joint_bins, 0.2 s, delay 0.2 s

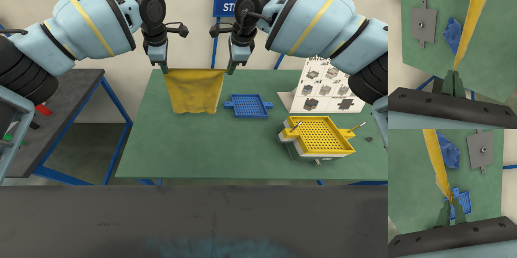R joints 117 24 -87 74 -98 87 -40, 633 -144 296, 29 1 -96, 96 0 29, 11. L joints 115 19 -83 71 79 -89 -39, 634 112 296, 29 0 -96, -96 0 -29, 2. Torso joints 465. Base. Head 0 54. Camera 149 0 573, 58 0 -81, 0 -100 0

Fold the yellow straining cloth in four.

123 135 126 145 124 125 138 16 123 134 127 145 124 130 139 0 128 128 128 128 128 128
